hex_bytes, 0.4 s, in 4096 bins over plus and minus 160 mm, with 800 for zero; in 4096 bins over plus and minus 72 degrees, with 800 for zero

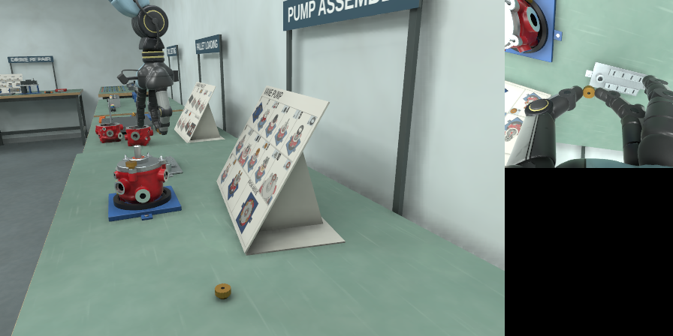R -270 181 1069, 0 100 1, -52 -1 86, 20, tips 0 -23 176, 30 101 174, 0 20 178, -30 100 174. Base. Camera 338, -1 28 96, 100 2 0

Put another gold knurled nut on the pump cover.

95E5DC7998018034F3F78800800800800800800800800800800800800800800800
